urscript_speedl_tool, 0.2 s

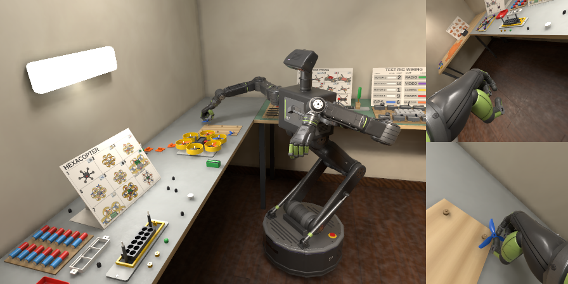R -96 738 2101, 0 100 -1, -96 0 28, 0, tips 18 36 106, 19 56 107, 7 44 67, -10 42 60, -22 41 54. L 301 582 1126, 0 100 0, 70 0 72, 7, tips 17 -31 106, 18 -63 108, 6 -43 74, -10 -41 66, -21 -39 60. Base. Camera 1590, -3 39 92, 100 8 0

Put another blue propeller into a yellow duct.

speedl(in_tool([0.013, 0.005, -0.203, 0.02, 0.05, 0.05]), a=5) # right
rq_move(254) # right
set_thumb([0.000, 0.000, 0.000]) # right
set_index([0.000, 0.000, 0.000]) # right
set_middle([0.000, 0.000, 0.000]) # right
set_ring([0.000, 0.000, 0.000]) # right
set_little([0.000, 0.000, 0.000]) # right
speedl(in_tool([0.000, 0.000, 0.000, 0.00, 0.00, 0.00]), a=5) # left
rq_move(235) # left
set_thumb([0.000, 0.000, 0.000]) # left
set_index([0.000, 0.000, 0.000]) # left
set_middle([0.000, 0.000, 0.000]) # left
set_ring([0.000, 0.000, 0.000]) # left
set_little([0.000, 0.000, 0.000]) # left
set_base([0.000, 0.000, 0.00])
